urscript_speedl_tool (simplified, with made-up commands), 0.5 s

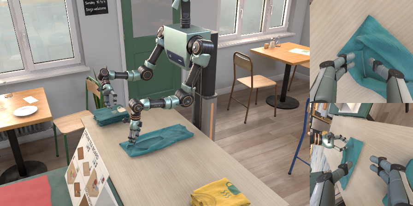R -318 838 1739, 29 69 -66, -69 64 36, 40, tips 0 -29 146, 12 28 147, -12 28 147. L -158 961 1489, -9 100 0, 37 3 93, 30, tips 0 24 146, 12 -23 147, -12 -23 147. Base. Camera 1035, -2 43 90, 100 4 0

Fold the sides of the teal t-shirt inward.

right: speedl(in_tool([0.000, 0.000, 0.000, 0.00, 0.00, 0.00]), a=5)
right: rq_move(173)
right: set_thumb([0.000, 0.000, 0.000])
right: set_index([0.000, 0.000, 0.000])
right: set_middle([0.000, 0.000, 0.000])
left: speedl(in_tool([-0.008, 0.003, 0.002, 0.00, -0.02, -0.19]), a=5)
left: rq_move(195)
left: set_thumb([0.000, 0.000, 0.000])
left: set_index([0.000, 0.000, 0.000])
left: set_middle([0.000, 0.000, 0.000])
set_base([0.000, 0.000, 0.000])
